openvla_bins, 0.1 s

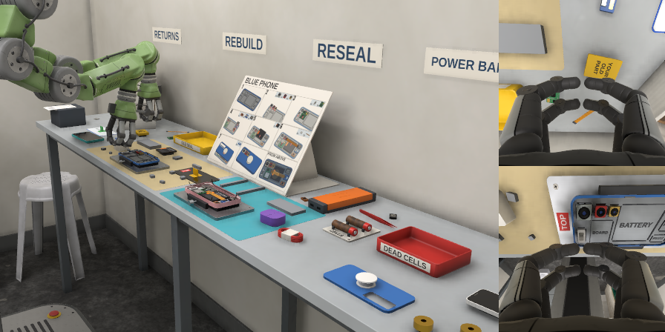R -420 -63 1757, -20 97 14, 59 23 -77, 4, tips 18 -10 131, 18 10 131, -18 10 131, -18 -10 130. L -374 -168 2073, 0 96 29, -58 -23 78, 4, tips 18 10 130, 18 -10 130, -18 -10 131, -18 10 130. Base. Camera 485, 0 -96 -28

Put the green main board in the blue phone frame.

128 125 127 128 128 128 9 128 128 128 128 128 128 128 128 128 128 128 128 128 128 128 128 128 128 9 128 128 128 128 128 128 128 128 128 128 128 128 128 128 128
